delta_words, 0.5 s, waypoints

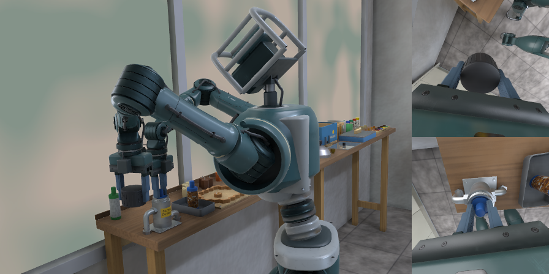R -173 385 1253, 0 100 0, 53 0 85, 27. L -216 325 1038, 0 100 1, 94 0 -34, 65. Base. Camera 1379, -1 16 99, 100 5 0

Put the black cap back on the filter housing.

R up 8 away 1 open 10 L right 0 close 8 B500500500
